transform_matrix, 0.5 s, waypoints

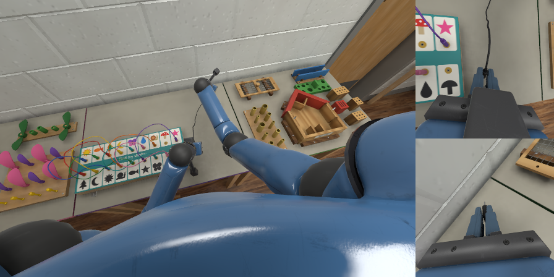R 761 -170 93, 64 -33 -70, -60 -78 -18, 11. L 396 -15 113, 49 -22 -85, -19 -97 14, 11. Base. Camera 92 -13 769, 45 -9 -89, -20 -98 0
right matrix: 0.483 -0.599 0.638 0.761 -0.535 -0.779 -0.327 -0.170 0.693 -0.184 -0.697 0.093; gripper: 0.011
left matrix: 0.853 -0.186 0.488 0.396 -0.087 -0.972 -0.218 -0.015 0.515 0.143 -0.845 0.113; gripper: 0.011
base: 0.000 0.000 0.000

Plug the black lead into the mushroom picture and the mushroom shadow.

right matrix: 0.284 -0.893 0.349 0.697 -0.880 -0.388 -0.275 -0.085 0.381 -0.229 -0.896 0.153; gripper: 0.000
left matrix: 0.791 0.023 0.612 0.407 0.206 -0.951 -0.231 0.054 0.576 0.308 -0.757 0.151; gripper: 0.000
